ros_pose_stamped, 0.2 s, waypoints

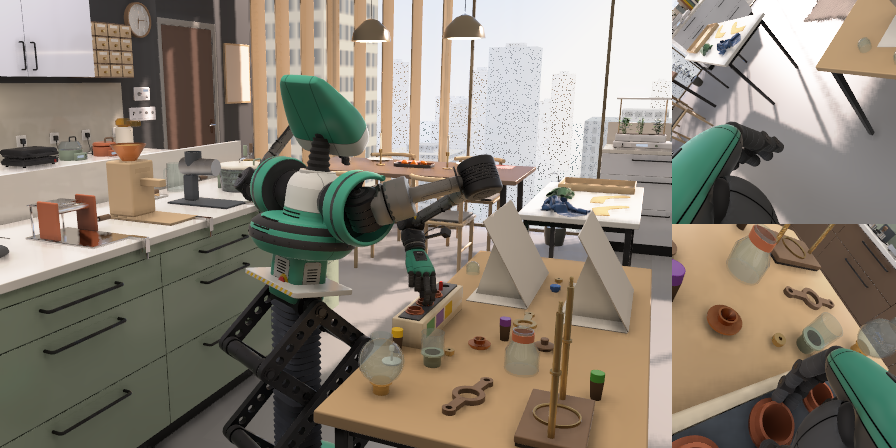R 260 -222 875, -2 -3 -100, -41 -91 3, 34, tips 15 22 124, 23 69 125, 6 72 126, -11 43 56, -22 42 51. L 415 456 1175, 0 0 -100, -100 0 0, 96, tips 15 12 123, 21 -106 124, 4 -106 125, -13 -107 122, -28 -104 102. Base. Camera -929 -1515 1470, 55 81 -21, 82 -57 0
right_pose: {position: {x: 0.2602, y: -0.2216, z: 0.8748}, orientation: {x: 0.977, y: -0.211, z: -0.009, w: 0.016}}
right_gripper: {position: 0.0341}
right_thumb: {thumb_x: 0.0153, thumb_y: 0.0215, thumb_z: 0.1241}
right_index: {index_x: 0.0234, index_y: 0.0693, index_z: 0.1252}
right_middle: {middle_x: 0.0063, middle_y: 0.0719, middle_z: 0.1260}
right_ring: {ring_x: -0.0105, ring_y: 0.0432, ring_z: 0.0558}
right_little: {little_x: -0.0217, little_y: 0.0423, little_z: 0.0511}
left_pose: {position: {x: 0.4150, y: 0.4558, z: 1.1754}, orientation: {x: 0.707, y: -0.707, z: -0.001, w: 0.000}}
left_gripper: {position: 0.0960}
left_thumb: {thumb_x: 0.0150, thumb_y: 0.0120, thumb_z: 0.1231}
left_index: {index_x: 0.0211, index_y: -0.1057, index_z: 0.1242}
left_middle: {middle_x: 0.0040, middle_y: -0.1062, middle_z: 0.1253}
left_ring: {ring_x: -0.0126, ring_y: -0.1069, ring_z: 0.1215}
left_little: {little_x: -0.0281, little_y: -0.1044, little_z: 0.1022}
base: {forward: 0.0000, left: 0.0000, turn_left: 0.000}

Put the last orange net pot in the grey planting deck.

right_pose: {position: {x: 0.2604, y: -0.2215, z: 0.8745}, orientation: {x: 0.977, y: -0.211, z: -0.009, w: 0.017}}
right_gripper: {position: 0.0352}
right_thumb: {thumb_x: 0.0153, thumb_y: 0.0200, thumb_z: 0.1241}
right_index: {index_x: 0.0234, index_y: 0.0703, index_z: 0.1252}
right_middle: {middle_x: 0.0063, middle_y: 0.0734, middle_z: 0.1260}
right_ring: {ring_x: -0.0103, ring_y: 0.0435, ring_z: 0.0558}
right_little: {little_x: -0.0211, little_y: 0.0418, little_z: 0.0516}
left_pose: {position: {x: 0.4151, y: 0.4557, z: 1.1755}, orientation: {x: 0.707, y: -0.707, z: -0.001, w: 0.000}}
